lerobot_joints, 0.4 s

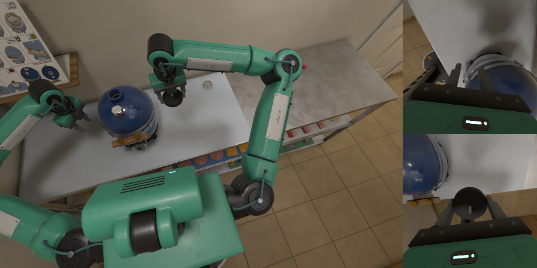R joints 115 32 -83 107 -64 103 -104, 476 -96 358, 0 -1 -100, 5 -100 1, 73. L joints 101 56 -84 110 -79 103 -62, 528 284 250, -1 1 -100, 88 -47 -1, 40. Torso joints 580. Base. Camera 44 -85 940, 40 -11 -91, -28 -96 -1
{"right_j1.pos": 115.0, "right_j2.pos": 32.0, "right_j3.pos": -82.9, "right_j4.pos": 107.0, "right_j5.pos": -63.6, "right_j6.pos": 102.6, "right_j7.pos": -103.9, "right_grip.pos": 66, "left_j1.pos": 101.0, "left_j2.pos": 55.8, "left_j3.pos": -83.6, "left_j4.pos": 110.3, "left_j5.pos": -78.9, "left_j6.pos": 102.8, "left_j7.pos": -62.4, "left_grip.pos": 37, "t1.pos": 580.2, "forward.pos": 0.0, "left.pos": 0.0, "turn_left.pos": 0.0}

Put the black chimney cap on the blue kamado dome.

{"right_j1.pos": 113.8, "right_j2.pos": 17.7, "right_j3.pos": -84.4, "right_j4.pos": 92.4, "right_j5.pos": -67.1, "right_j6.pos": 101.0, "right_j7.pos": -108.1, "right_grip.pos": 57, "left_j1.pos": 101.0, "left_j2.pos": 55.9, "left_j3.pos": -83.6, "left_j4.pos": 110.4, "left_j5.pos": -78.9, "left_j6.pos": 102.8, "left_j7.pos": -62.3, "left_grip.pos": 37, "t1.pos": 580.9, "forward.pos": 0.1, "left.pos": 0.1, "turn_left.pos": 0.0}
